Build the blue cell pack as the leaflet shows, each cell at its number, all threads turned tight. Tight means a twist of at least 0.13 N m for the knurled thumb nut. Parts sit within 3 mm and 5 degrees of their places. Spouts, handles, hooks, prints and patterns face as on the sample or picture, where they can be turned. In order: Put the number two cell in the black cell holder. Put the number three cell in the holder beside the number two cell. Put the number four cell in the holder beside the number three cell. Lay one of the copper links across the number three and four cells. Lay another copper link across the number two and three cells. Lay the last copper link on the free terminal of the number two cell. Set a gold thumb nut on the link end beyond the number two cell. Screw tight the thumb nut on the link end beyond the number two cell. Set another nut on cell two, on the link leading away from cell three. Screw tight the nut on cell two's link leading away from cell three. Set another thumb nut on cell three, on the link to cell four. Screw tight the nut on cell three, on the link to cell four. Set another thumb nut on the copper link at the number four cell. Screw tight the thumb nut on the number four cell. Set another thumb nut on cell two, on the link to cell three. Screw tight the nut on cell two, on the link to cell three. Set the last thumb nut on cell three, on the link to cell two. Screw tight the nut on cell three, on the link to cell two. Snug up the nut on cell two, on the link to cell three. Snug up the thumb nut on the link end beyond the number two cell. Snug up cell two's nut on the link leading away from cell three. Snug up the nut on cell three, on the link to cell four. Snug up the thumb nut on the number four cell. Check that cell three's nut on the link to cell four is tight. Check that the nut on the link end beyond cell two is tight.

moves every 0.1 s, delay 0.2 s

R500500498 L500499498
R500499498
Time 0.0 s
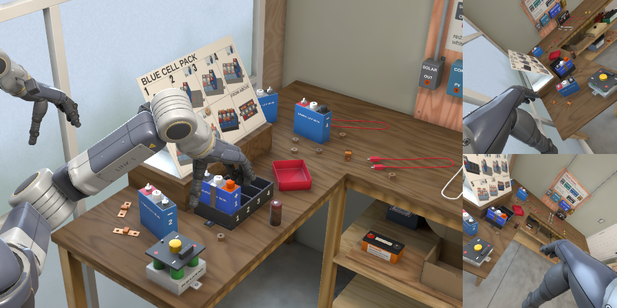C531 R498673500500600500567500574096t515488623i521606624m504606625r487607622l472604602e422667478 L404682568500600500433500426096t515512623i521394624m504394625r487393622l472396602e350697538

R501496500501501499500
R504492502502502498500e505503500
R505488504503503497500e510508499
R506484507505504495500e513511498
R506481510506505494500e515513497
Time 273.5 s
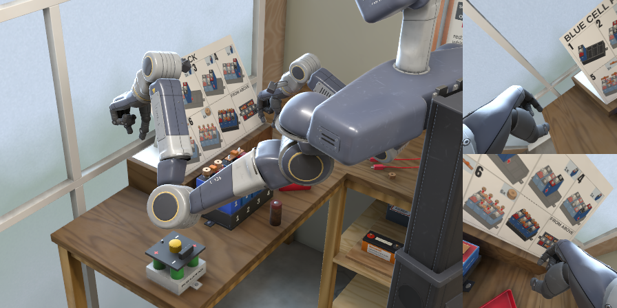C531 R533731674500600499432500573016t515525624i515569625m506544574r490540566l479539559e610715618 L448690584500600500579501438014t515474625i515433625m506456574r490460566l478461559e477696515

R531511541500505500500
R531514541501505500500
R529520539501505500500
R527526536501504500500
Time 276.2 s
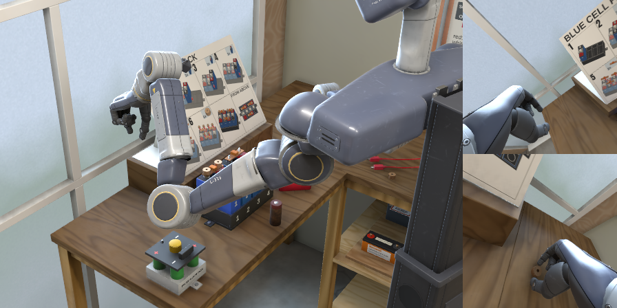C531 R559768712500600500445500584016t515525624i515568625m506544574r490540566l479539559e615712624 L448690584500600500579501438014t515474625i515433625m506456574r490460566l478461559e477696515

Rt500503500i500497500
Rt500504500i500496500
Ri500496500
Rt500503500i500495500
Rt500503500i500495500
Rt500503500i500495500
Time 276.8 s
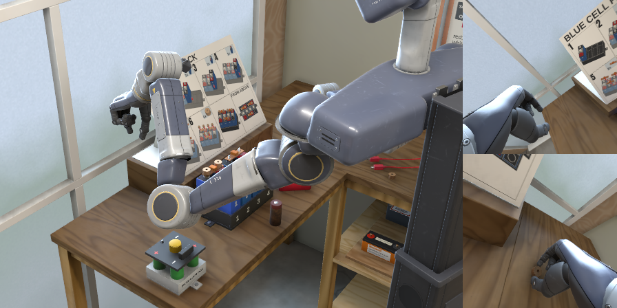C531 R559768712500600500445500584012t515528624i515566625m506543574r490540566l479539559e614712624 L448690584500600500579501438014t515474625i515433625m506456574r490460566l478461559e477696515

Rt500503500i501495500
Rt500501500i500497499
Rt500505499i501493498m500500499r500501499l500500499
Rt501509497i502490496m500500497r500500497l501500497
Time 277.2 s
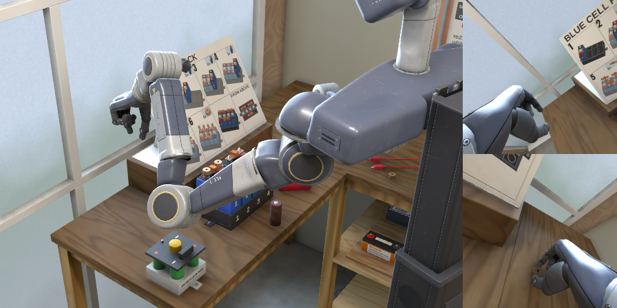C531 R559768712500600500445500584008t515530624i515562626m506543574r490540566l479539559e614712624 L448690584500600500579501438014t515474625i515433625m506456574r490460566l478461559e477696515

Rt501511497i502489497
Rt501512497i502489497m500500497r500500497
Rm500500497r500500497l501501497
Rm500500497
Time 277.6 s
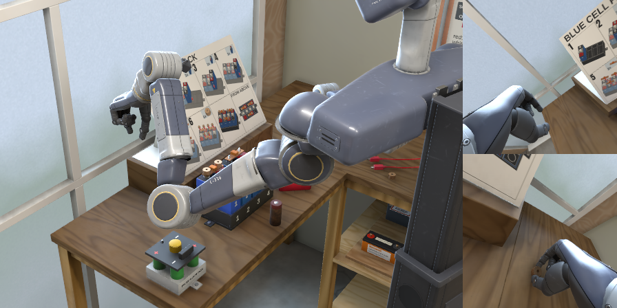C531 R559768712500600500445500584007t515531624i516560625m506544572r490540563l479539557e614712624 L448690584500600500579501438014t515474625i515433625m506456574r490460566l478461559e477696515

Rm500500497r500500497
R501499499m500500497r500500497l500500498
R501496499
R501493499m500500497r499501497l500500498
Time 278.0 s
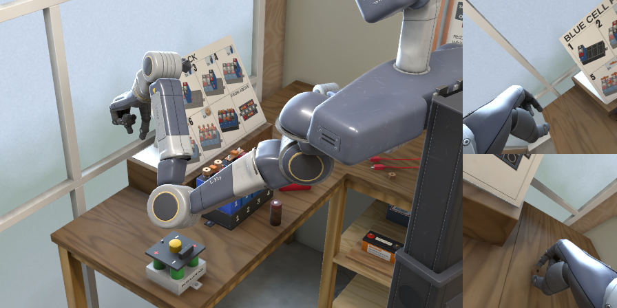C531 R559768712500600500445500584006t515531624i516561626m507544568r491540560l480540554e614712624 L448690584500600500579501438014t515474625i515433625m506456574r490460566l478461559e477696515

R501487499
R501480499m500500497l500501499
R499470498e504497504
R497462495501499500500e504496505
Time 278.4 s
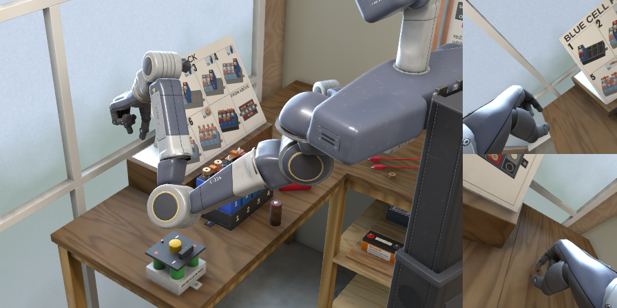C531 R559764711500600500445500584006t515531624i516561626m507544565r490541557l479540552e615712624 L448690584500600500579501438014t515474625i515433625m506456574r490460566l478461559e477696515

R492456487500497500500t502511497m500501499r500501499l500501499
R487454479500496500500
R481458470500495500500
R476465464499495500500
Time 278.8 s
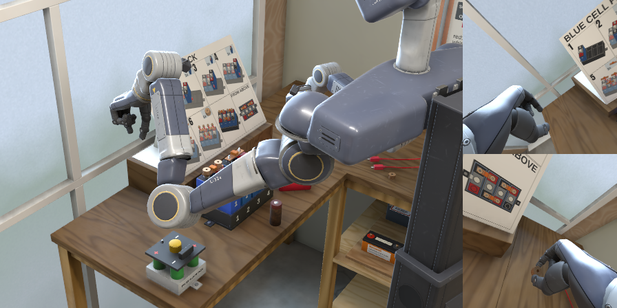C531 R557747708500600500443500582007t515531624i516561626m507544563r490541557l478541551e617711624 L448690584500600500579501438014t515474625i515433625m506456574r490460566l478461559e477696515

R472474459499495500500r500502499
R470480457500495500500
R469485455500494500500
R469487455499494500500
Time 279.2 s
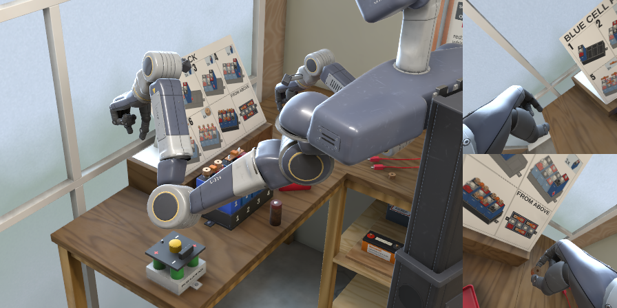C531 R546734692500600500437500578007t516531624i516561626m507545563r490543556l478542551e614713622 L448690584500600500579501438014t515474625i515433625m506456574r490460566l478461559e477696515

R470488455499495500500
R470489454500495500500e488500497
R469489454500495500500
R469488455499495500500
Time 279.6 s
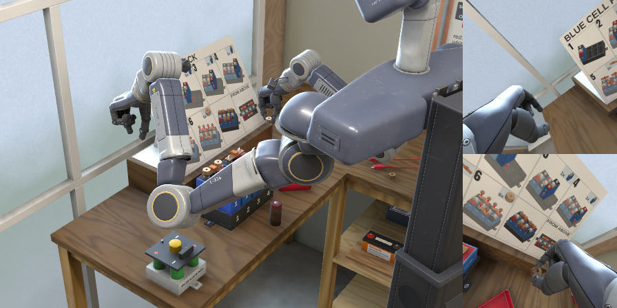C531 R532728672500600500431500572007t516531624i516561626m507545563r490543555l478542551e609715619 L448690584500600500579501438014t515474625i515433625m506456574r490460566l478461559e477696515

R470489455499495500500
R470490455500495500500
R469493455500495500500
R470497456500495500500
